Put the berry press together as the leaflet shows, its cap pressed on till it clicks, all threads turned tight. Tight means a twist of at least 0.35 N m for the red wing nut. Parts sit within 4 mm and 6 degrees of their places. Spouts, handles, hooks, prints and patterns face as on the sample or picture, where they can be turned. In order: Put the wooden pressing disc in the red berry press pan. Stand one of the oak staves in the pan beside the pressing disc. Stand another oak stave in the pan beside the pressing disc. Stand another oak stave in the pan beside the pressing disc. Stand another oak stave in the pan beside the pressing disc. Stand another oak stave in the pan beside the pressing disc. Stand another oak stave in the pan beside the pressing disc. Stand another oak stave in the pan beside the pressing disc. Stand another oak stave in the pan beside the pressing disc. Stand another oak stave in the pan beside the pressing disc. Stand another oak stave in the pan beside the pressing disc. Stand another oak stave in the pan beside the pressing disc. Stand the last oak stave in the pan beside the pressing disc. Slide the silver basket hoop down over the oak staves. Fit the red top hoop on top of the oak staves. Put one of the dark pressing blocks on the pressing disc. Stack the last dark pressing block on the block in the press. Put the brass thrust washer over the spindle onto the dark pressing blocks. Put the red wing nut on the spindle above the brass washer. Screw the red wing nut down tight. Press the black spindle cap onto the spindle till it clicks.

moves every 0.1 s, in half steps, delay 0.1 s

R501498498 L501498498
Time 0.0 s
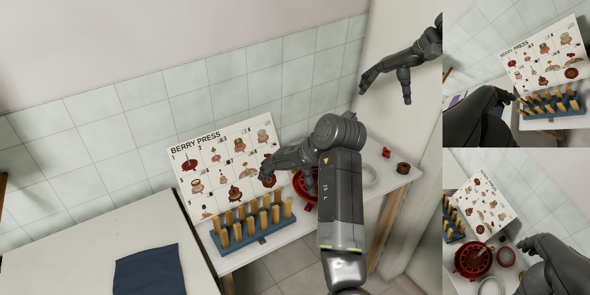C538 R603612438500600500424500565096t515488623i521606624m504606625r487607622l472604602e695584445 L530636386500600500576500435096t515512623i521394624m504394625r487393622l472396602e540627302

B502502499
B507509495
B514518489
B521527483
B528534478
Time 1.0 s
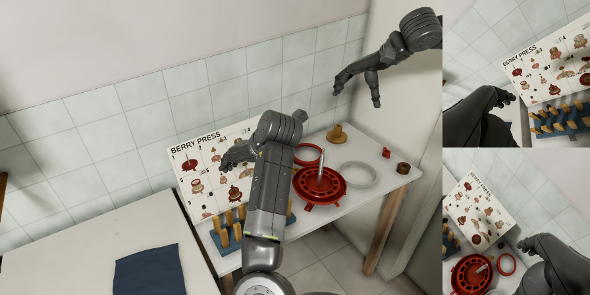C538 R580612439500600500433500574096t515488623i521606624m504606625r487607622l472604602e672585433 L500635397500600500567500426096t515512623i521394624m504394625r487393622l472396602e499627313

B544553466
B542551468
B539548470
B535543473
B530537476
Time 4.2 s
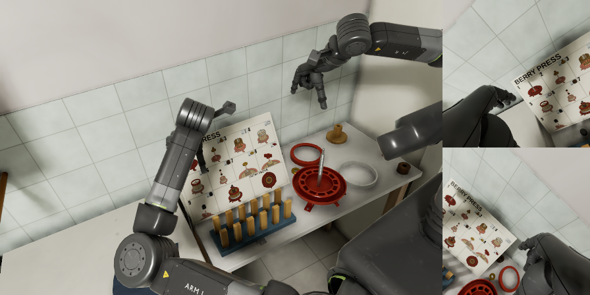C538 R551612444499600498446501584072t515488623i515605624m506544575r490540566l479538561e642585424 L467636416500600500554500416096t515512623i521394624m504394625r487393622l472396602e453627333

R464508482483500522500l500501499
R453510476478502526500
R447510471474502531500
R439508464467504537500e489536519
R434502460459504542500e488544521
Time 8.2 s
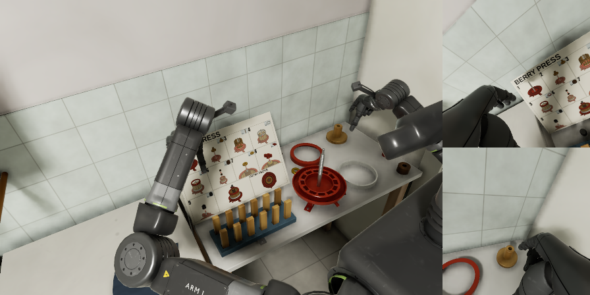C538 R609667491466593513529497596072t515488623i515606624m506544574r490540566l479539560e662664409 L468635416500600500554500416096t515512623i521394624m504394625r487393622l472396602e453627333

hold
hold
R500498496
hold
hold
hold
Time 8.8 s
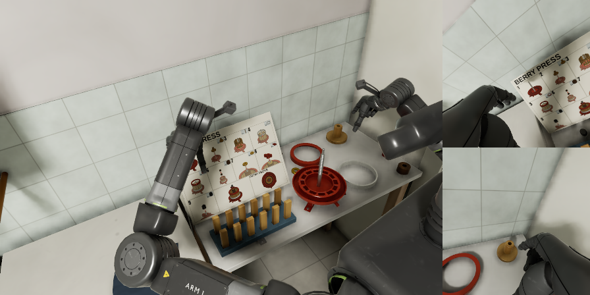C538 R610667490464593511529500596072t515488623i515606624m506544574r490540566l479539560e662664408 L468636416500600500554500416096t515512623i521394624m504394625r487393622l472396602e453627333

hold
hold
R500494496
R500492496
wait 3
R499498508500502500500t500505501i500495501
R500498522t500511502i500490502
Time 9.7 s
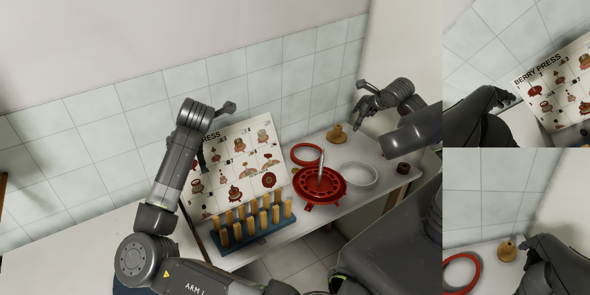C538 R610667490464593511530500596070t515489623i515604624m506544574r490540566l479539560e662664409 L468635416500600500554500416096t515512623i521394624m504394625r487393622l472396602e453627333

R500500547500504500500t500512501i500488501
R502504569500506500500t500513500i500487500
R502514586502510501500t500510500i500489500
R504526593502510501500t500511500i500488500
R502540591501512498500t500506500i500495500
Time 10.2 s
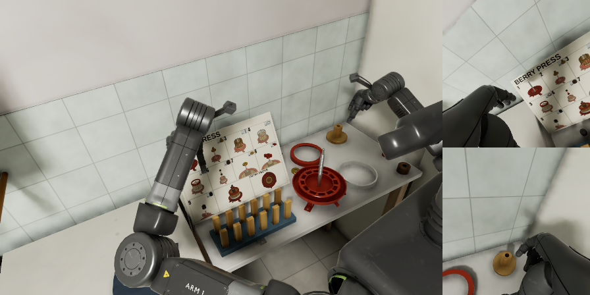C538 R610670508464593513535501594042t515507625i516584626m506544574r490540566l479539560e653661417 L468636416500600500554500416096t515512623i521394624m504394625r487393622l472396602e453627333

R503554584501512498500t500504500i500495500
R502568574503512499500t500503500
R504580563502510501500t500503500
R501582548502510501500t500499500
R501576532503508499500t500506499i500492499m501500499r500500499l500500499
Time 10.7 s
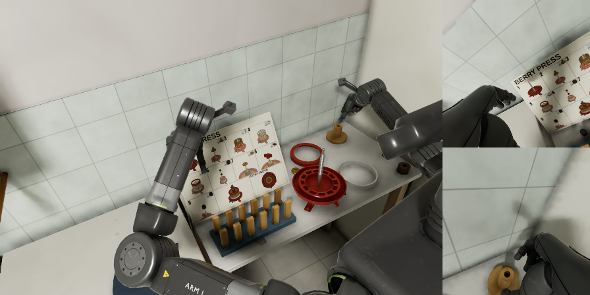C538 R611688527466593515543501590034t515513625i516580626m506544574r490540566l479539560e640661423 L468636416500600500554500416096t515512623i521394624m504394625r487393622l472396602e453627333

R499558519503506499500t500501500i499500500m501500500r500500501l501500500
R501536509503504499500t500505500i500496500m500500499r500500499
R499516502t500499500i500504500m500500501r500500501
hold
hold
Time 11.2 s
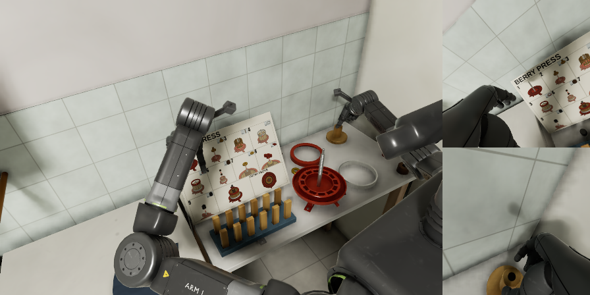C538 R611697530467593517546500589031t515515624i515578625m506544575r490540566l479539560e636662423 L468635416500600500554500416096t515512623i521394624m504394625r487393622l472396602e453627333

hold
Rm500500499
R499500497
R499506497
R501516496
R501524496
R501526496t500505500i500495500
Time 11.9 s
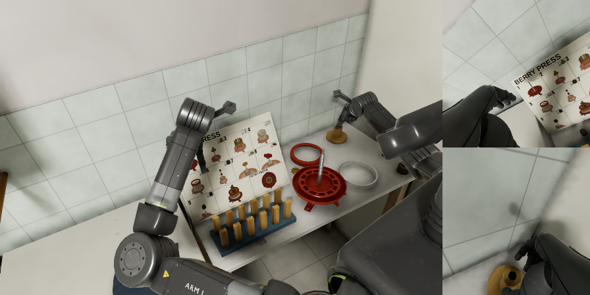C538 R612700530467593517546500589032t515514624i515579625m506544574r490540566l479539560e636663423 L467636416500600500554500416096t515512623i521394624m504394625r487393622l472396602e453627333

R500522496
R500514496t500505500
Rt500504500i500496500
Rt500504500i500496500
R501496496i500496500
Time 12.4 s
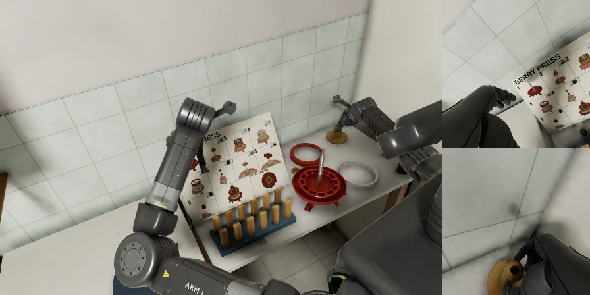C538 R612704530467593517546500589023t515520624i515573625m506544574r490540566l479539560e635664422 L468635416500600500554500416096t515512623i521394624m504394625r487393622l472396602e453627333

Rt500504500i500496500
Rt500504500i500496500
Rt500499500i500501500
Rt500504499i500495499r500500499l500500499
Rt500510498i501490498m500500497r500500497l500500497
Rt501514497i502486497
Rm500500497r500500497
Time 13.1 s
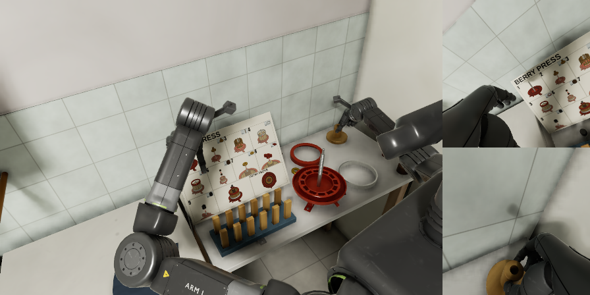C538 R612704529467593517546500589018t515524624i516569625m507544572r490540564l479539557e636664422 L468636416500600500554500416096t515512623i521394624m504394625r487393622l472396602e453627333

Rt501515497i501487497m500500497r500500497l501500497
Rm500500497
R499494497t501514497m500500497r500500497
R499484497i502486497m500500497r500500497l500500498
R500468496
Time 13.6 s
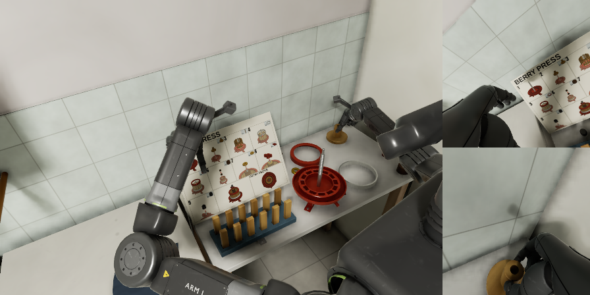C538 R612704529467593517546500589017t515525624i515569625m507544567r490540560l479539554e636664422 L468636416500600500554500416096t515512623i521394624m504394625r487393622l472396602e453627333

R495444490501492503500m500500497r500501497l500500498
R491422479499484502500e532484499
R486404469500476500500
R482396463500472500500m500501498r499501499l500501499
R479394460500468500500
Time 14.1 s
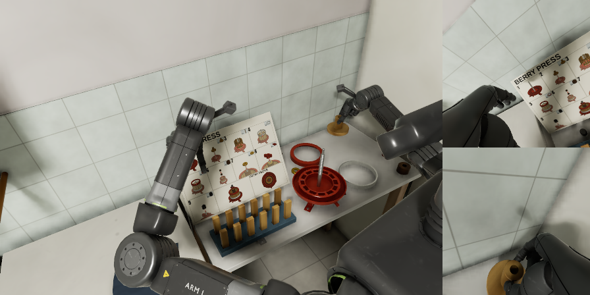C538 R609685524464593512533500594017t515524624i515569625m507544564r490541557l479540552e643660422 L468635416500600500554500416096t515512623i521394624m504394625r487393622l472396602e453627333

R481394461500468500500
R478396457500468500500r500502499l500501499
R475400452499466502500
R470406442499464502500
R466416432499462502500
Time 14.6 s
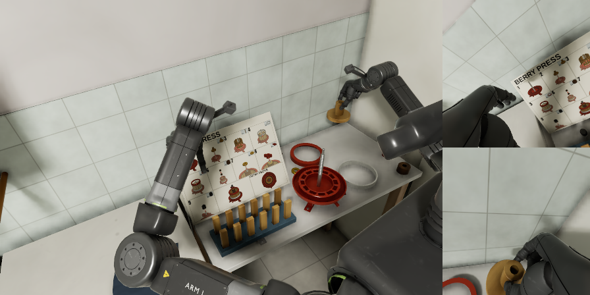C538 R603661513462592502505500600018t515525624i515569625m507545563r490543556l478541551e648654424 L467636416500600500554500416096t515512623i521394624m504394625r487393622l472396602e453627333

R460428423500462500500
R456440417500464500500
R453454410498464499500
R452466407497464501500
R449478402497464501500
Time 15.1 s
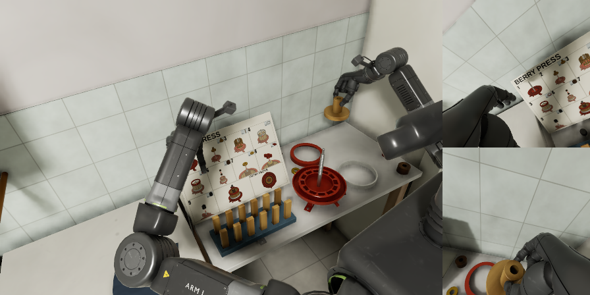C538 R592647492464593490473500596018t515525624i515569625m507545563r490543556l478541551e650653423 L468636416500600500554500416096t515512623i521394624m504394625r487393622l472396602e453627333

R449486402499466502500
R447494401500468500500
R447496401500468500500
R445498401497468501500
R447498403497470501500
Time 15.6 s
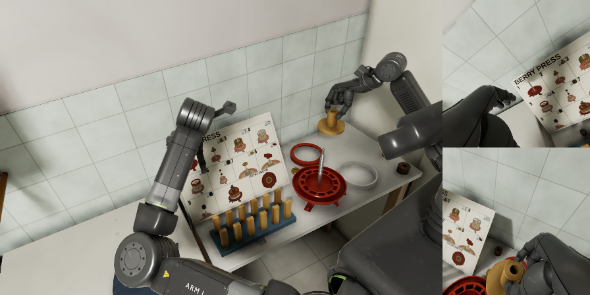C538 R580646467468593480447500585018t515525624i515569625m507545563r490543556l478541551e650657421 L468635416500600500554500416096t515512623i521394624m504394625r487393622l472396602e453627333

R452498407497472501500
R456498417500474500500
R472506445500482500500
R483512470500490500500
hold
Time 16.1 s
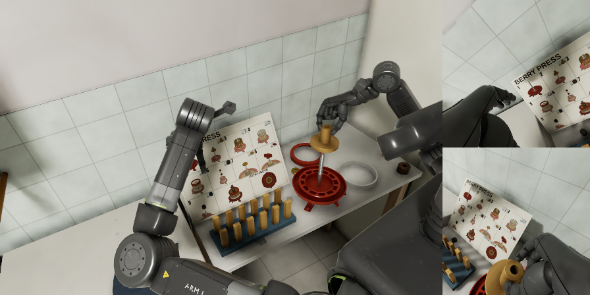C538 R571647450472593475432500574018t515525624i515569625m507545563r490543556l478541551e647661420 L467636416500600500554500416096t515512623i521394624m504394625r487393622l472396602e453627333

R500502496
hold
hold
hold
R499506497499500502500
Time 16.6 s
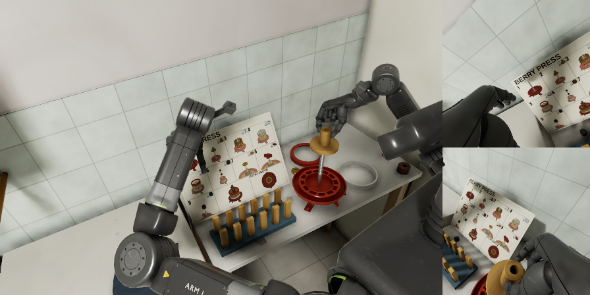C538 R571648450472593474432500573018t515525624i515569625m507545563r490543556l478541551e647661420 L468635416500600500554500416096t515512623i521394624m504394625r487393622l472396602e453627333

R500518496
R500530496501500503500
R500536496
R499540497
R501544498
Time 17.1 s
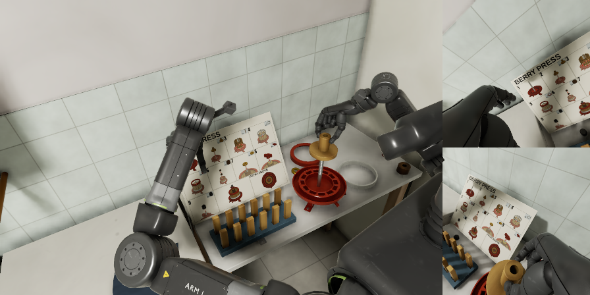C538 R571656450471592475432499573018t515525624i515569625m507545563r490543556l478541551e650666415 L468635416500600500554500416096t515512623i521394624m504394625r487393622l472396602e453627333

R501552498
R501562498
R499568497
R499568497
R501566496
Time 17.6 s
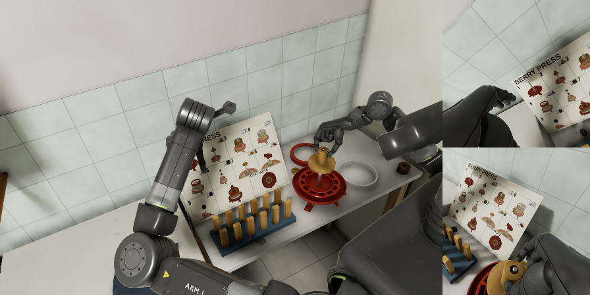C538 R571671450471592475432499573018t515525624i515569625m507545563r490543556l478541551e653673407 L467635416500600500554500416096t515512623i521394624m504394625r487393622l472396602e453627333

R501566496
R499564497
R499564497
R499560497
R501550498
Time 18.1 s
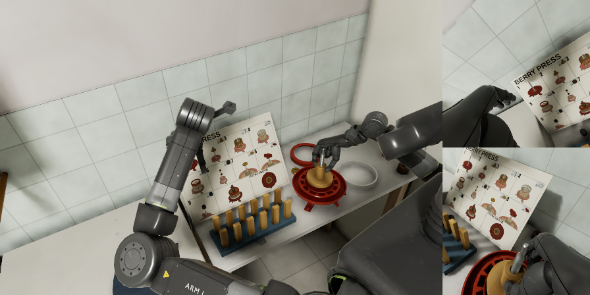C538 R571689450471592474432499573018t515525624i515569625m507545563r490543556l478541551e655679399 L467636416500600500554500416096t515512623i521394624m504394625r487393622l472396602e453627333

R501532498
R501522496t502513497l500501500
R499508497
hold
R499496497
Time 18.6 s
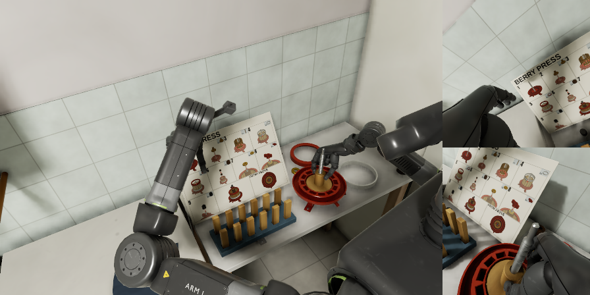C538 R571694450471592475432499573018t516524624i515569625m507545563r490543556l478542551e656680397 L467636416500600500554500416096t515512623i521394624m504394625r487393622l472396602e453627333

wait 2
R501498498t501507499i501493499 L489498489
Rt499500500i500499500 L475498480
R499500497t500499500i500501500 L451498467
R499498497t500498500i500501500 L432498453
R503488499t500498500i500502500 L415498442
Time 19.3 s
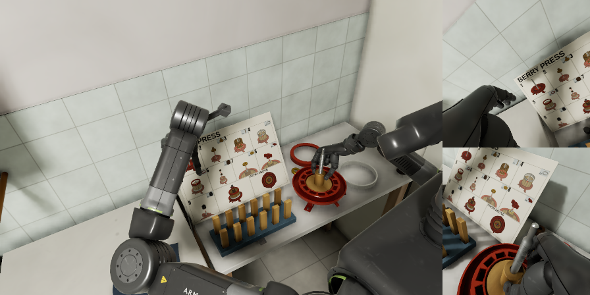C538 R571694450471592475432499573020t515523625i515571626m507545563r490543556l478542551e656680397 L461635412500600500554500416096t515512623i521394624m504394625r487393622l472396602e450628326

R506474502t500498500i500503500 L408498438
R509448505t500492500i500508500m500499504r500498504l501498503e497486520 L403498434
R511426506m500499506r500499503l500499503 L405498434
R507406505m500500507r500498507l500499503 L406498437
R498400499m500500506l501497503 L407498440
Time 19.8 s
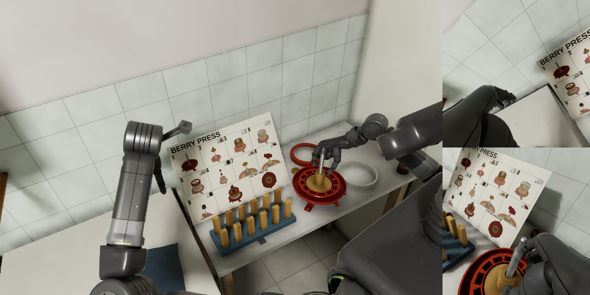C538 R572683451471592475432499574031t515515625i515578626m507544567r490542559l478541553e655676403 L437635396500600500554500416096t515512623i521394624m504394625r487393622l472396602e445629308

R474408490502502494500m500500505r500500504l501498504 L411498441
R448430480505506491500t500505500i500497500m500500504r500500504l501499505 L422498447e494492453
R421458472507512488500t500511500i500491500 L440498460
R404482464509514486500t500512500i500487500r500499502 L463498473
R403494451510516485500t500501500i500497500 L483498487
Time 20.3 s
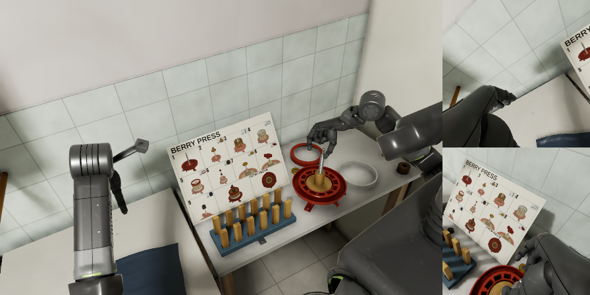C538 R561666448476595480436501577023t515521625i515573626m507544574r490541566l479539559e642670416 L418635384500600500554500416096t515512623i521394624m504394625r487393622l472396602e443628298

R412498437511516483500t500506499i500493499m500500499r500500499l500500499
R436506420511516483500t500503500i500496500m499500500r500500499l500500501
R457518409513516483500r499500500l500500501e439494514
R470544416513516483500i500498500m500500501r500500501e465486515
R470568431511516483500t500501500i500499500e464496506
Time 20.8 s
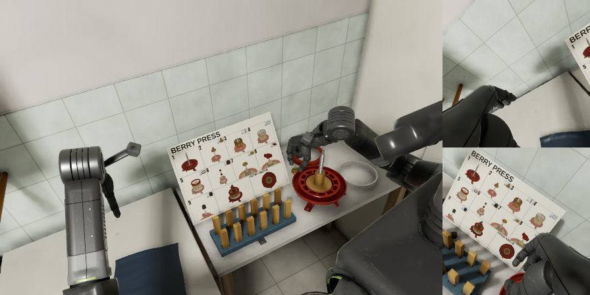C538 R543669430488599492448501586013t516527624i516566626m506544574r490540566l478539560e624668421 L416636383500600500554500416096t515512623i521394624m504394625r487393622l472396602e443628298

R471578451508514484500
R473576464507512488500l500500499
R481556478505508491500
R490536488504504495500
R498514495
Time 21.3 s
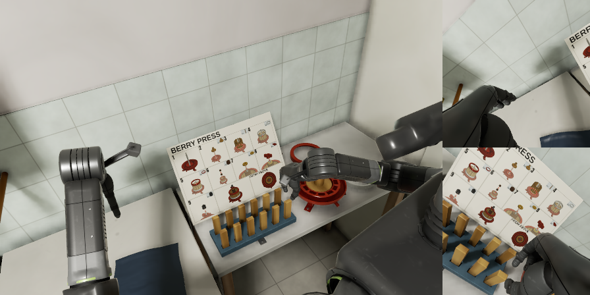C538 R537686420499600500457500590012t516528624i516565626m506544574r490540566l478539559e616673418 L416636383500600500554500416096t515512623i521394624m504394625r487393622l472396602e443628298

hold
R503498499500500500500
hold
hold
hold
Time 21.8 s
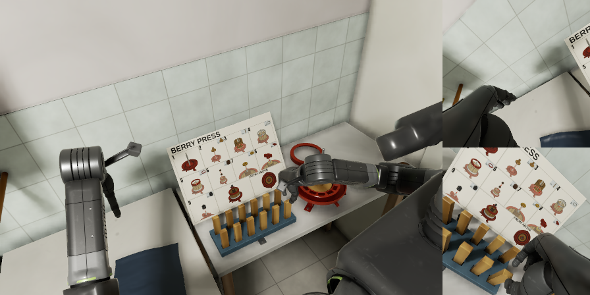C538 R537687420500600500458500591012t516528624i516565626m506544574r490540566l478539559e616673417 L417636383500600500554500416096t515512623i521394624m504394625r487393622l472396602e443628298

hold
R506500502 L507494498
hold
R506500502
hold
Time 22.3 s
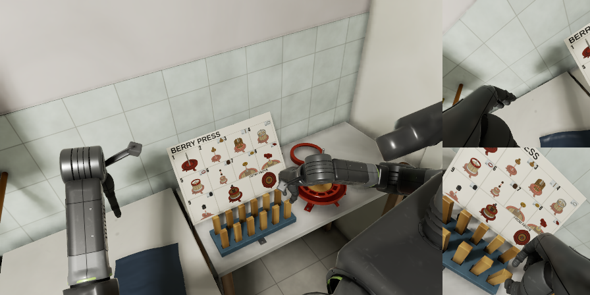C538 R537687420500600500458500591012t516528624i516565626m506544574r490540566l478539559e616673417 L417635383500600500554500416096t515512623i521394624m504394625r487393622l472396602e443628298

hold
hold
R503504499
R503512499
R503524499
R502530501500502500500t500503500i500496500
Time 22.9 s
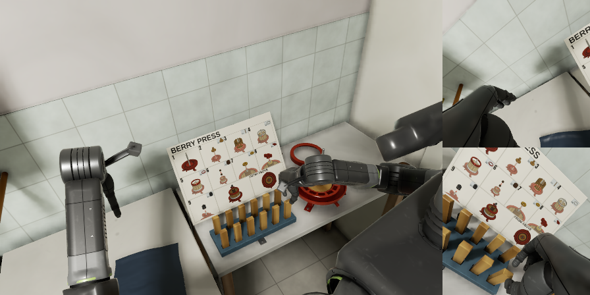C538 R537689420500600500458500591012t516528624i516565626m506544574r490540566l478539559e617674417 L417635383500600500554500416096t515512623i521394624m504394625r487393622l472396602e443628298

R502528501t499505500i500493500
R502520501t499505500i500493500
Rt500505500i501493500
Rt500505500i501493500
R503498499t500501499i501495499
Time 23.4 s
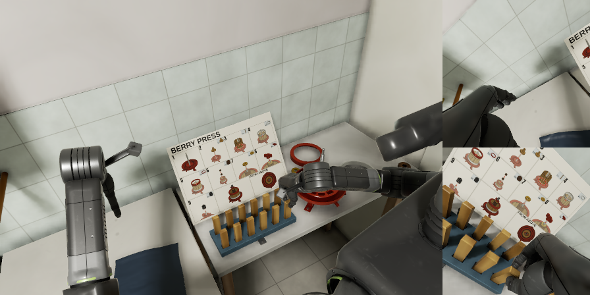C538 R537695420500600500458500591003t515533625i516558626m506544574r490540566l478539559e619676415 L417635383500600500554500416096t515512623i521394624m504394625r487393622l472396602e443628298

Rt500506498i501492497m500500499r500500499
Rt501512496i502488495m500500497r500500497l501501498
Rt502516495i502486494
Rm500500497r500500497l501501497
Rt502516495m500500497r500500497
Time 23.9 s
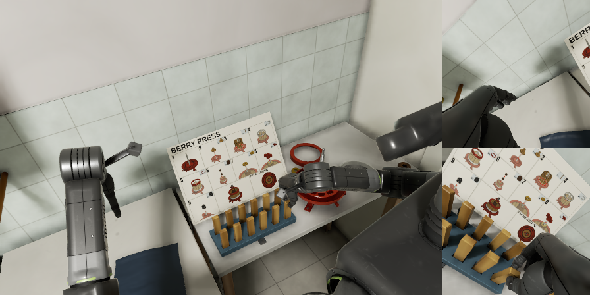C538 R537695420500600500458500591001t515533624i516555626m506544572r490540564l479540557e619676415 L417635383500600500554500416096t515512623i521394624m504394625r487393622l472396602e443628298

Rm500500497r500500497l500500498
Rm500500497r500500497l500500498
hold
R503492499m500500497r500500497l500501498
R503482499
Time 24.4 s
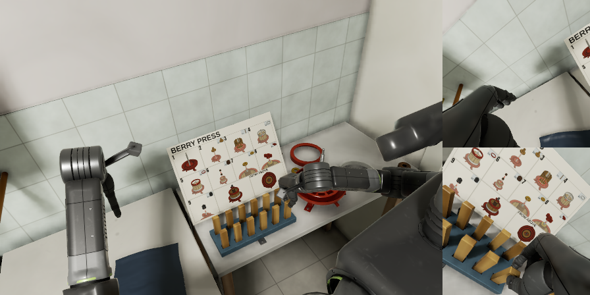C538 R537694420500600500458500591001t515534624i516555626m507544567r490540560l479540554e619676415 L417635383500600500554500416096t515512623i521394624m504394625r487393622l472396602e443628298

R503470499m500500497r500501497l500501498
R503460499
R507450503498494499500m500500497l500501498e492476521
R515444510498484499500m500501498r499501499
R525442518500474500500
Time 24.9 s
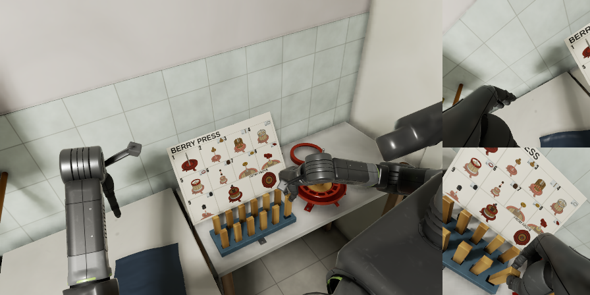C538 R538684421501600500454501589001t515534624i516555626m507545563r490541557l478542551e617671419 L417635383500600500554500416096t515512623i521394624m504394625r487393622l472396602e443628298

R532444523500466500500
R538448525500460500500t503515495r500502499
R540452526499458502500
R543458522499458502500
R545464521500460500500
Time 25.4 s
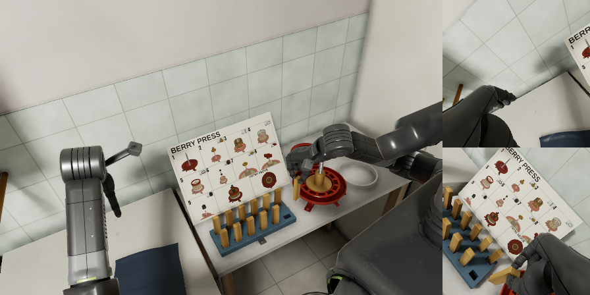C538 R546672427500600500428500569001t515534624i516555626m507545563r490543556l478542551e632663424 L417635383500600500554500416096t515512623i521394624m504394625r487393622l472396602e443628298

R550472521500458500500
R554478520500458500500
R559484520500458500500
R561490519500460500500
R561494519497460501500
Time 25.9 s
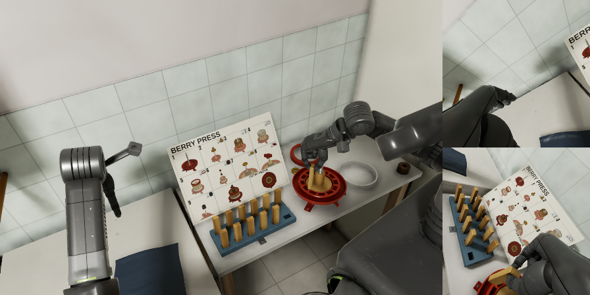C538 R560667432501600500408501539001t515534624i516555626m507545563r490543556l478542551e651655421 L417635383500600500554500416096t515512623i521394624m504394625r487393622l472396602e443628298

R563496519497460501500
R561498521500458500500
R557500524500458500500
R553500530500458500500
R547498535500460500500
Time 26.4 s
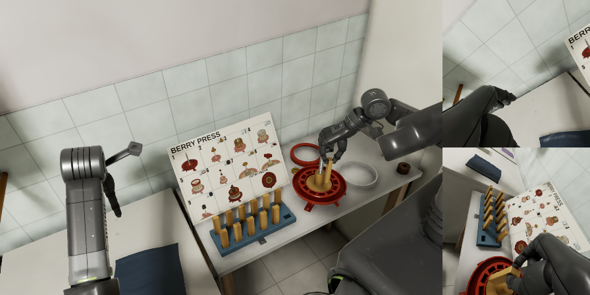C538 R574667438500600499400500504001t515534624i516555626m507545563r490543556l478542551e665648416 L417635383500600500554500416096t515512623i521394624m504394625r487393622l472396602e443628298

R540498541500458500500
R533498549500458500500
R526500555501458498500
R522502560501458498500
R516522549500464500500
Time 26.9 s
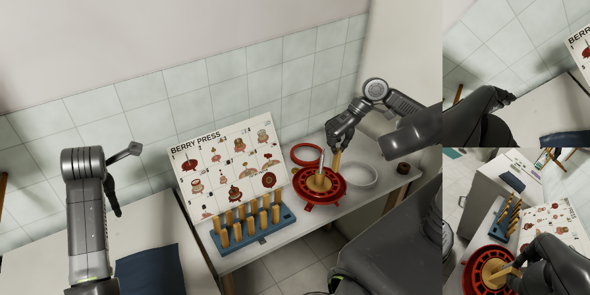C538 R582667451501600499405500468001t515534624i516555626m507545563r490543556l478542551e660649420 L417635383500600500554500416096t515512623i521394624m504394625r487393622l472396602e443628298

R510554531500476500500
R505568515
R503554503503496499500
R503530499
R501512498
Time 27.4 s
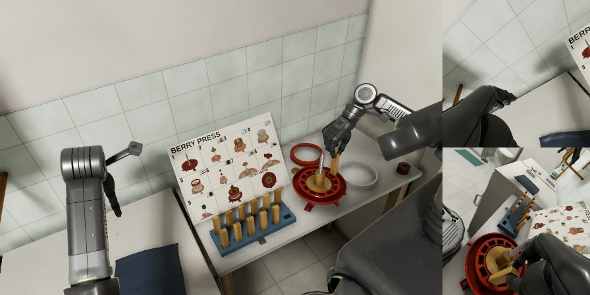C538 R584680456501600500410500457001t515534624i516555626m507545563r490543556l478542551e657653419 L417635383500600500554500416096t515512623i521394624m504394625r487393622l472396602e443628298

hold
hold
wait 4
R501496496
hold
hold
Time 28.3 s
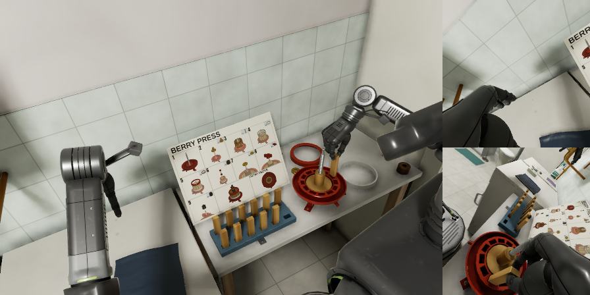C538 R583680456501600500409501458001t515534624i516555626m507545563r490543556l478542551e657653419 L417635383500600500554500416096t515512623i521394624m504394625r487393622l472396602e443628298

hold
R501502498
R499506497501502503500
R499510497
R501510498
R501510498
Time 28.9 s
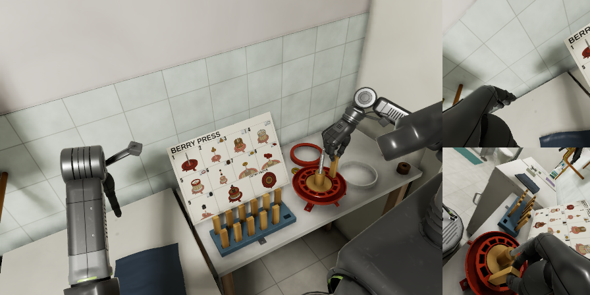C538 R583682456500600500409500458001t515534624i516555626m507545563r490543556l478542551e658654418 L417635383500600500554500416096t515512623i521394624m504394625r487393622l472396602e443628298

R501510498
R501510498
R501510498
R501510498
R501510498
